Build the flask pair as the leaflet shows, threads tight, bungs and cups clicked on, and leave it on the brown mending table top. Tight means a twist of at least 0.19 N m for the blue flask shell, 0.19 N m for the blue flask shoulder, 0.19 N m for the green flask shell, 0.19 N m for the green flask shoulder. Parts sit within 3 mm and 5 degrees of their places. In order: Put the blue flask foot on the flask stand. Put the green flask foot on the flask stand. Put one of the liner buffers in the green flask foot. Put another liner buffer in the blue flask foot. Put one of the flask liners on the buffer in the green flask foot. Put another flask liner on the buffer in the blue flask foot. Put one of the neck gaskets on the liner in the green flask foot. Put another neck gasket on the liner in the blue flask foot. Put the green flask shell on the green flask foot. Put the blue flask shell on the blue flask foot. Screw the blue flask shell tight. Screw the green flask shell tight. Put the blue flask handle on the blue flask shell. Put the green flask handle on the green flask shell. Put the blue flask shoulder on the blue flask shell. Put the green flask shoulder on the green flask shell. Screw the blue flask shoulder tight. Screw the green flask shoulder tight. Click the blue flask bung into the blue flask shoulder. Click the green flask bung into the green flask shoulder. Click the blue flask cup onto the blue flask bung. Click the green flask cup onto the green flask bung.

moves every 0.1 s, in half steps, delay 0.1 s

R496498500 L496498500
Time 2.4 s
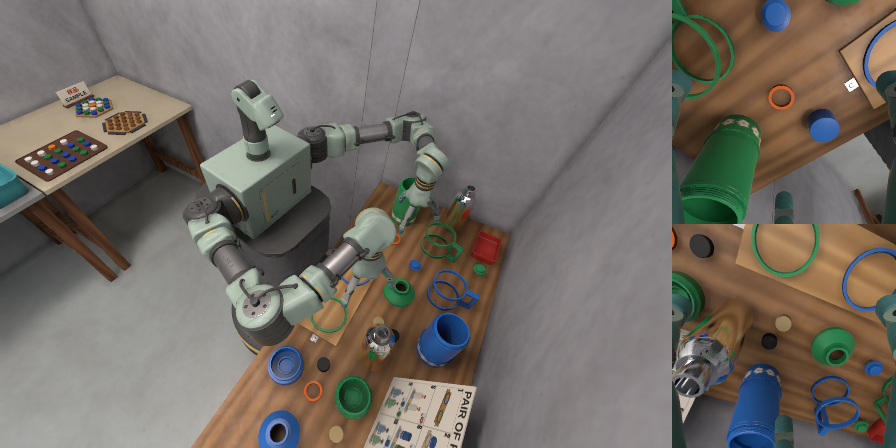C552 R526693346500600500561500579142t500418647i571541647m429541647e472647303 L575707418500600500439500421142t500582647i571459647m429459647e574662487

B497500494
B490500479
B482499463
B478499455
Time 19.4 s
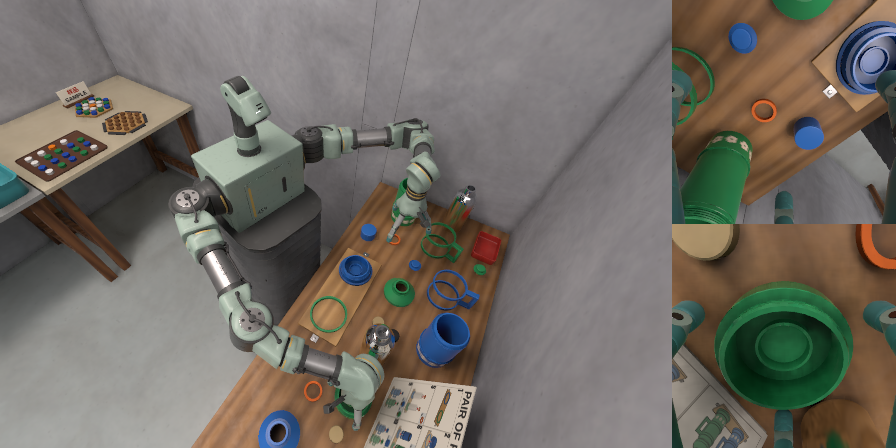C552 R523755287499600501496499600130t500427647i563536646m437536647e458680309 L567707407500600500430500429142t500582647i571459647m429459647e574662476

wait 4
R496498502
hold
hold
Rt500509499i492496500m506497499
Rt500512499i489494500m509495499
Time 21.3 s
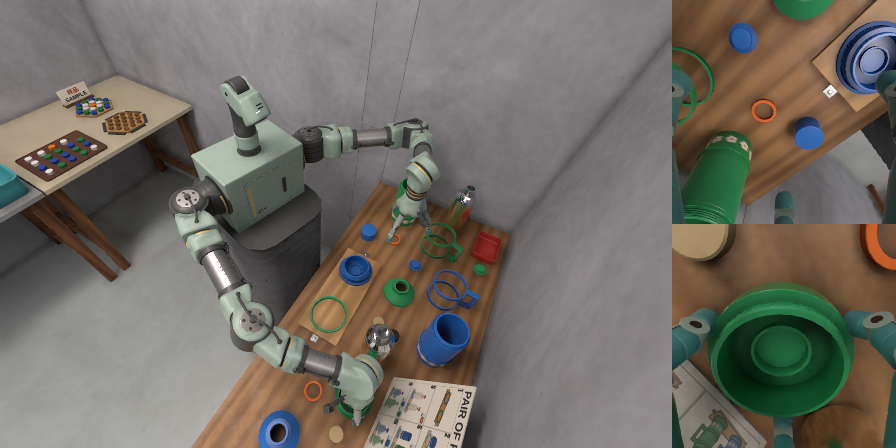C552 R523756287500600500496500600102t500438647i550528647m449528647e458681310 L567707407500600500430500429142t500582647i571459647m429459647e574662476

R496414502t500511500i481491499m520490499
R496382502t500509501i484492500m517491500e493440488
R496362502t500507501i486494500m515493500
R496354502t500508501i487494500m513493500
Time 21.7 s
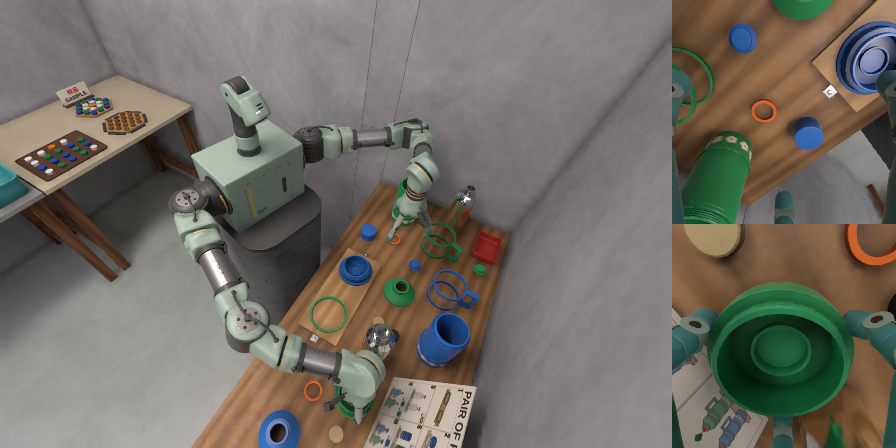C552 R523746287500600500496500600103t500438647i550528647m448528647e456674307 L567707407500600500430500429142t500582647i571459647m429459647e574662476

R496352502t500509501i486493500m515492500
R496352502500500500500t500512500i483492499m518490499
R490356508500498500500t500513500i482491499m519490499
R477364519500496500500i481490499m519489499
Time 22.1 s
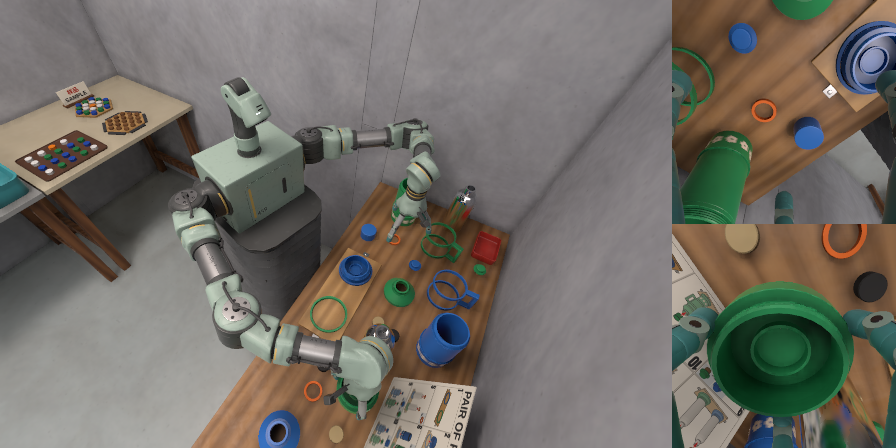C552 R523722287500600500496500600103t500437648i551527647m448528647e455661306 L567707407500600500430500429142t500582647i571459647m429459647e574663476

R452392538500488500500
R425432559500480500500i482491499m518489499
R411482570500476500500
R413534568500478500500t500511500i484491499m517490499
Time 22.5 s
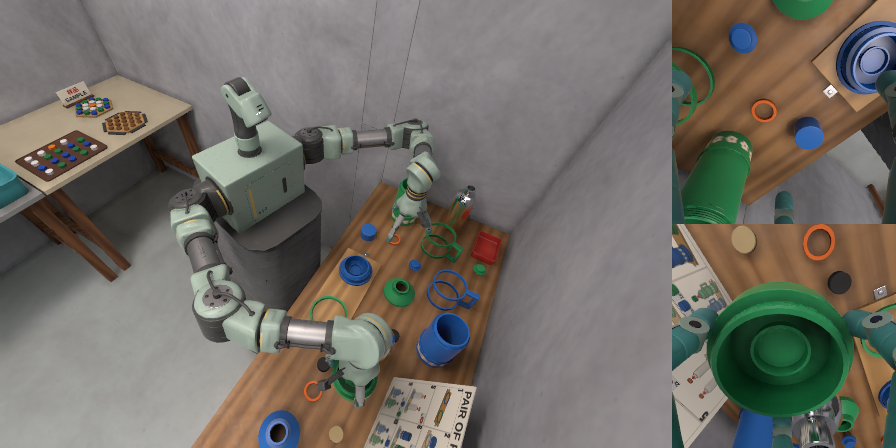C552 R518704292500600499491501600103t500438647i550527647m448528647e448648305 L567707407500600500430500429142t500582647i571459647m429459647e574663476

R433578553502484500500
R460612532502492500500i485492499
R483618513t500510501m516491500
R494606504i486492500m515491500
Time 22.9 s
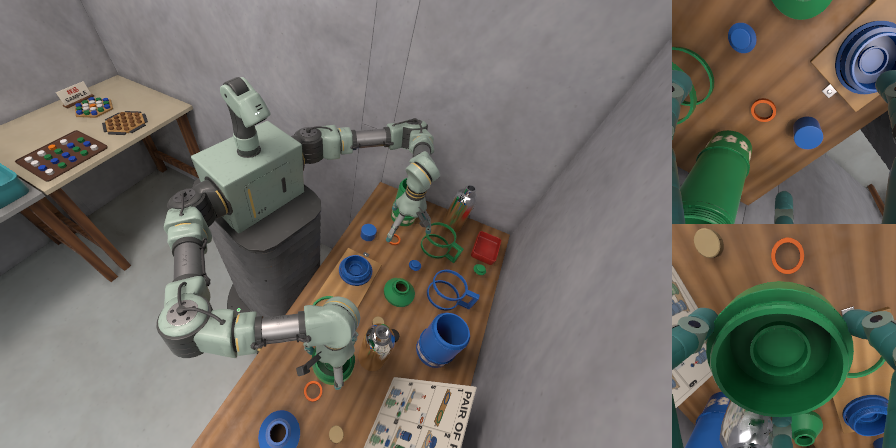C552 R506713301500600499480501598103t500437647i550527647m448528647e435653298 L566706407500600500430500429142t500582647i571459647m429459647e574663476

R496576502m515492500
R496542502
Rt500512500i483491499m517490499
Rt500513500i482490498m519489499
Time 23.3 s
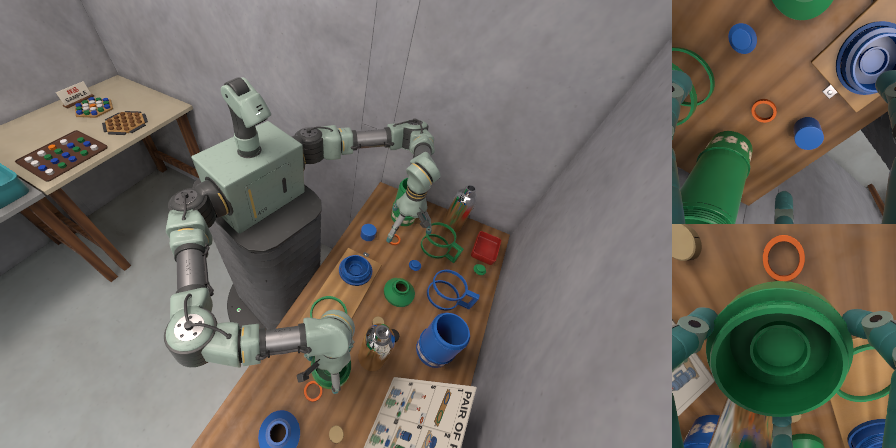C552 R506728301500600500480500598103t500437647i551527647m448528647e435663297 L567707407500600500430500429142t500582647i571459647m429459647e574663476

R498498502t500514500
Rt500513501i483490499
Rt500510500i485491499m517490499
Rt500509501i486492500m515491500
Rt500510501i487493500
R500496502m514492500
Rt500512501i486492500m515491500
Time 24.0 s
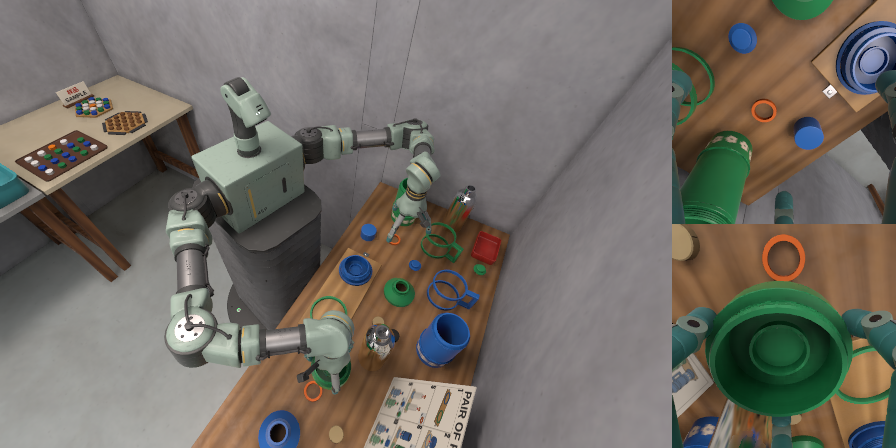C552 R506728301500600500480500598103t500436647i551527647m448527647e435663297 L567707407500600500430500429142t500582647i571459647m429459647e574663476

Rt500513500i484491499m517490499
Rt500514500i483490498m518489499
hold
Rt500513501i483490499
Rt500510501i486492500m515490500e504506500 Le500498496
R496490500t500509501i487493500m514491500e504498500 L498490502e500490496
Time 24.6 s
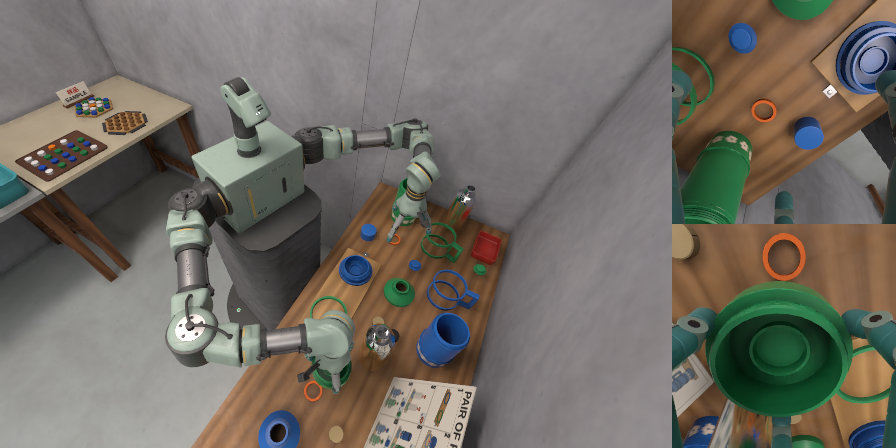C552 R506728301500600500480500598103t500437647i550526647m448527647e435663297 L567707407500600500430500429142t500582647i571459647m429459647e574663476

R496476500t500510501i488493500e504484500 L498476502e500476496
R498456500t500512501i487492500m515491500e504462502 L498456500e502460496
R498438502t500513500i486491499m516490499e506446502 L496438500e502444494
R498428502t500514500i484491499m517489499e506438502 L496428500e502436494
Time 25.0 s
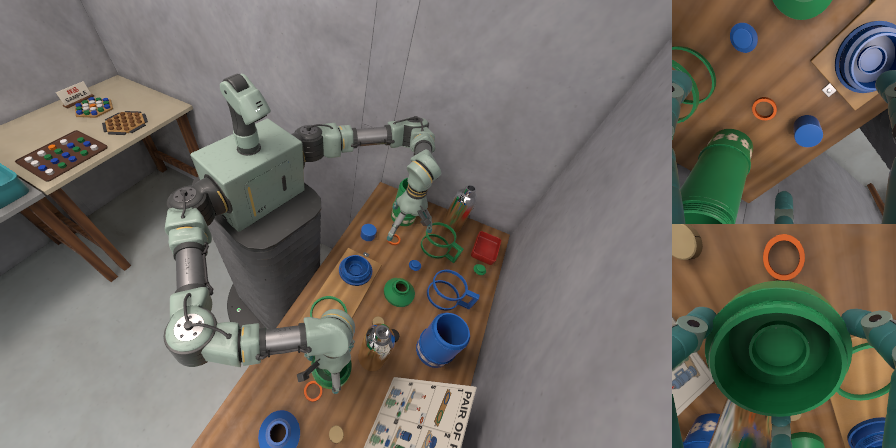C552 R506726301500600500480500598104t500436647i550526647m448527647e435661297 L567704407500600500430500429142t500582647i571459647m429459647e574659476

R498430502i483490499m518489499e506438502 L496430502e502436494
R498434500i484490499e506440502 L498434502e502438496
R498436500t500512501i485491499m516490500e506440502 L498436500e502440496
R498442500e506444502 L498442500e502442496
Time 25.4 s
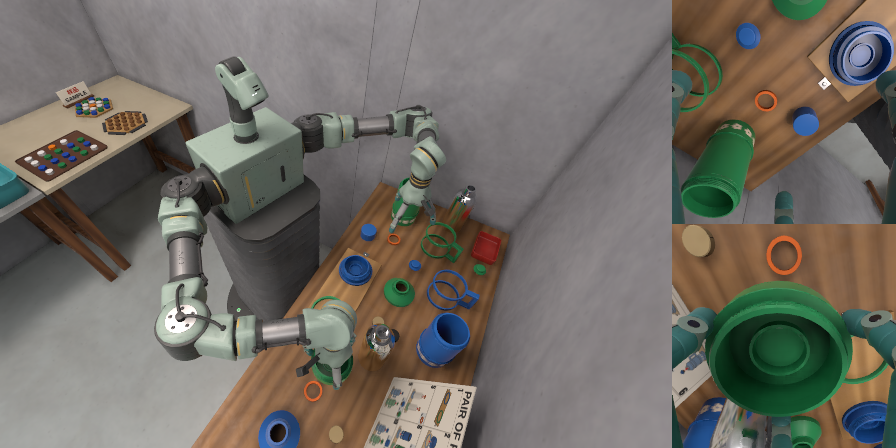C552 R506714301500600500480500598103t500437647i550526647m448527647e435650297 L567693407500600500430500429142t500582647i571459647m429459647e574649476

R496452502t500511501i486491500m515490500e506452502 L498454500e502452496
L496472502
Rt500514501i484490499m517489499
hold
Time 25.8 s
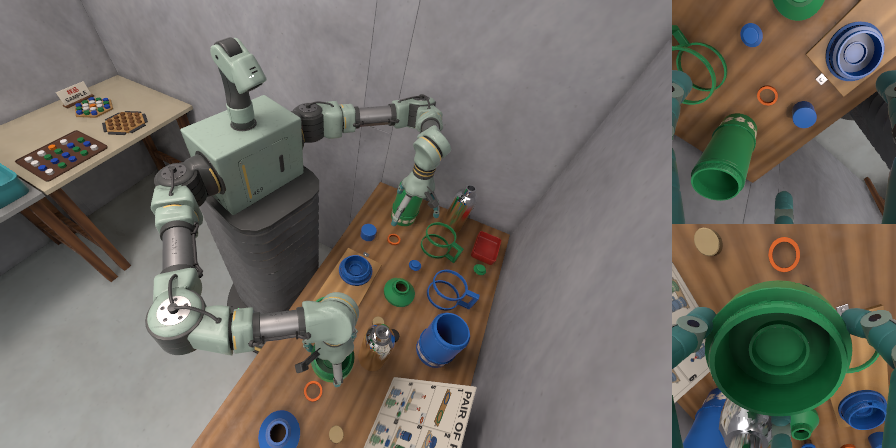C552 R506706301500600500480500598103t500436647i551526647m448526647e435642297 L567685407500600500430500429142t500582647i571459647m429459647e574640476

Rt500516500i482489498m519488498
hold
Rm518488499
Rt500513501i483490499
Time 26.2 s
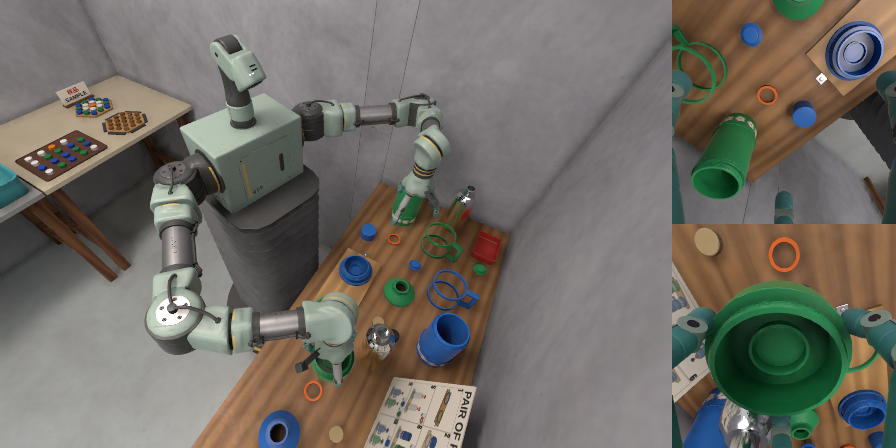C552 R506706301500600500480500598103t500436647i550526647m448526647e435642297 L567685407500600500430500429142t500582647i571459647m429459647e574640476

R497506514500494500500t500512501i485491499m516489499
R496524536500482500500t500511501i486491499m515489500
R495546564500468500500t500513501m514490500
R494562584500458500500
R495570596500454500500m515490499
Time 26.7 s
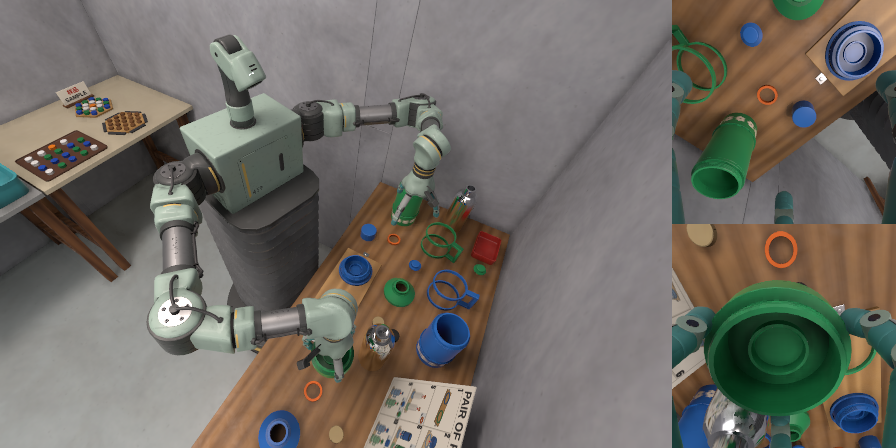C552 R506710306500600500473500596103t500436647i550525647m448526647e436644297 L567685407500600500430500429142t500582647i571459647m429459647e574640476

R495574600500452500500t500514501i485491499m517489499
R495574602500450500500
R493574602500450500500
R493574602500450500500
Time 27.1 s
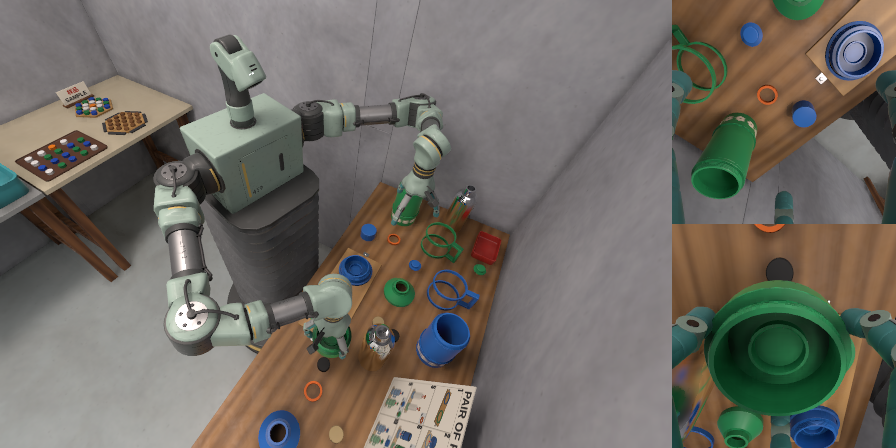C552 R506722321500600500448500585103t500436647i550525647m448526647e440651299 L567685408500600500430500429142t500582647i571459647m429459647e574640476

R493574602500450500500
R493578600500450500500
R493580596502450500500
R494578582502454500500
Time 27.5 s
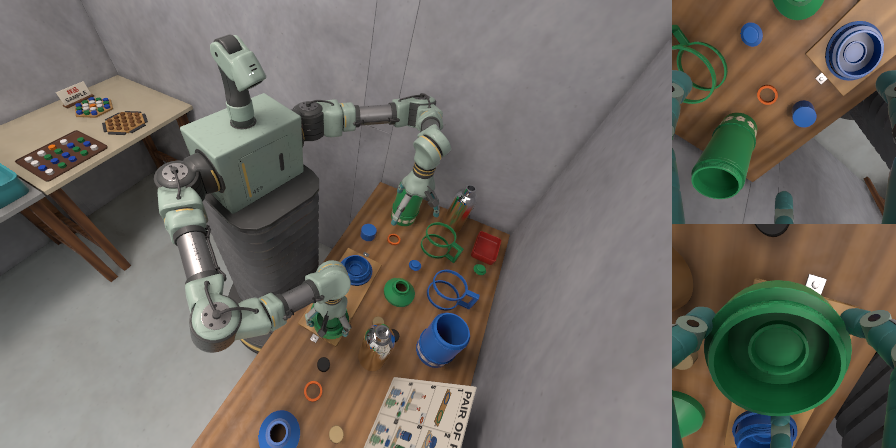C552 R505735338500600499426500567103t500436647i550525647m448526647e446659303 L567685408500600500430500429142t500582647i571459647m429459647e574640476

R495574558500462500500
R496558532500474500500
R495534514500486500500
Ri486490499m516489499
